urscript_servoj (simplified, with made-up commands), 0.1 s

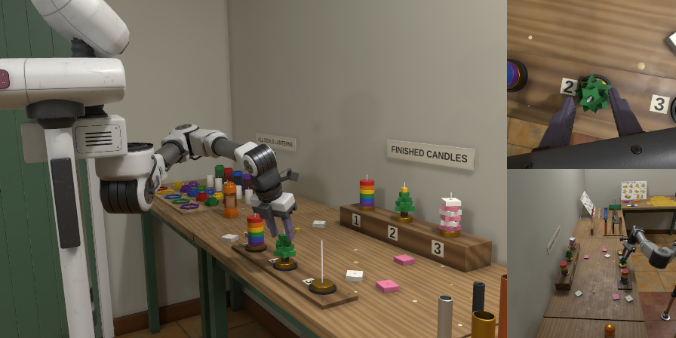R joints -61 102 84 139 99 92 -109, 624 -12 106, 32 20 -93, 51 -86 0, 42. Torso joints 579. Base. Camera 161 -1128 483, 32 93 -17, 94 -33 -3
servoj([-1.0560, 1.7781, 1.4675, 2.4188, 1.7228, 1.6139, -1.9049])
rq_move(157)
set_torso([0.579])
set_base([0.000, 0.000, 0.0000])

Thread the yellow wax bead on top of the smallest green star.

servoj([-1.0583, 1.7829, 1.4547, 2.4156, 1.7107, 1.6175, -1.8995])
set_base([0.000, 0.000, 0.0001])
